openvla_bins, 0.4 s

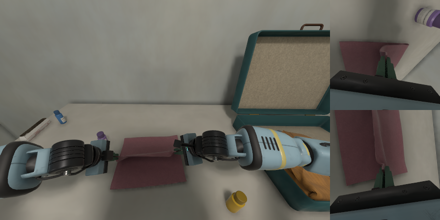R 56 188 503, -46 40 80, -14 -92 38, 3. L -219 206 482, 19 39 90, -12 -90 42, 3. Base. Head 0 34. Camera 522, 0 -83 -56

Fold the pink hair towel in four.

129 155 118 132 126 121 0 130 155 117 131 127 125 1 128 128 128 128 128
